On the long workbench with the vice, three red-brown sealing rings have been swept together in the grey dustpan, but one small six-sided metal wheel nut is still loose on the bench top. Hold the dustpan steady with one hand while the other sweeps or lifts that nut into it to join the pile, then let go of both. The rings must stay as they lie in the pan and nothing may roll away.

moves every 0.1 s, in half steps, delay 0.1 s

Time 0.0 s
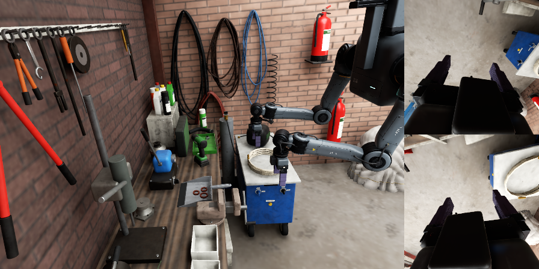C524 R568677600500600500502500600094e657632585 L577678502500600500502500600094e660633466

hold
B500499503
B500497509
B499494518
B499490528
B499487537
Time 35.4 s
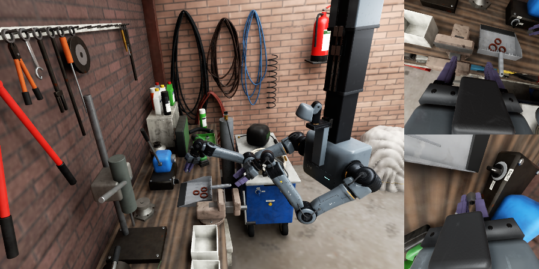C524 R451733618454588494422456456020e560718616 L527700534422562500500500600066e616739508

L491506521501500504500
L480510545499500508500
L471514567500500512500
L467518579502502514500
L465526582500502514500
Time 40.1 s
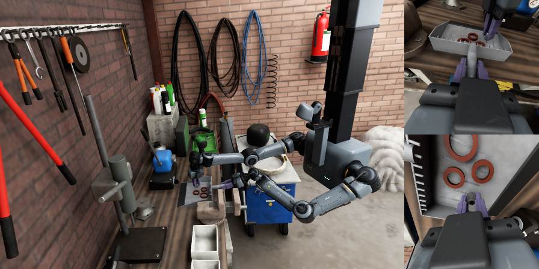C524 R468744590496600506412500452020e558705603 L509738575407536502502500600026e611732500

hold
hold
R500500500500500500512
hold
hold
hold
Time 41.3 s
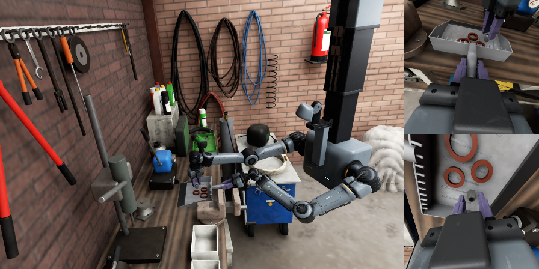C524 R468742590496600506412500452032e558704603 L509738575407536501502500600026e611731500

R498420500
R500420500
R500426500 L510494501
R500440500e501436496 L532482500
R502460500e501446494 L556468498
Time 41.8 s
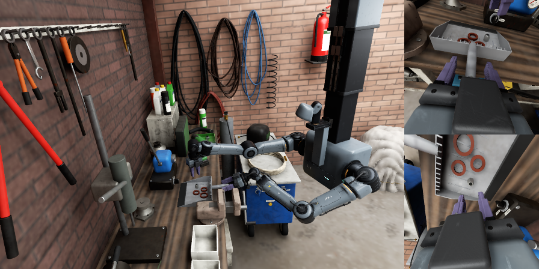C524 R468721590496600506412500452032e556690603 L511737575407536501502500600066e611732500

R502484500e501474496 L576458497
Re500496500 L579456499
L570462498
L548472499
L522486499
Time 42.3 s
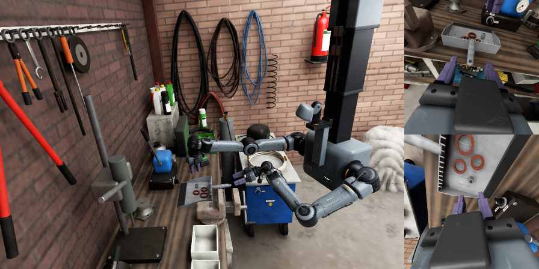C524 R468718590496600506412500452032e557684602 L530727574407536502502500600066e610729492

hold
hold
hold
hold
hold
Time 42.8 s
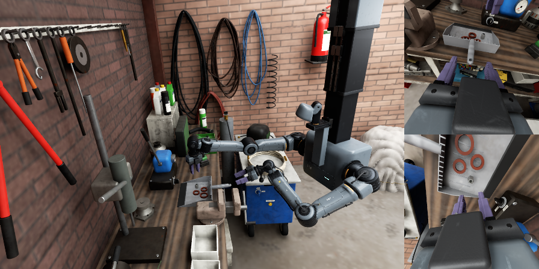C524 R468718590496600506412500452032e557684602 L532726574407536501502500600066e610728491

hold
hold
hold
hold
hold
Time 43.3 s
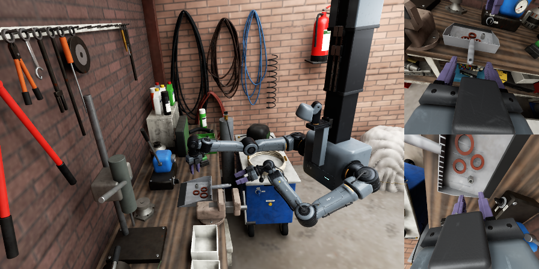C524 R468718590496600506412500452032e557684602 L532726574407536501502500600066e610728491

done
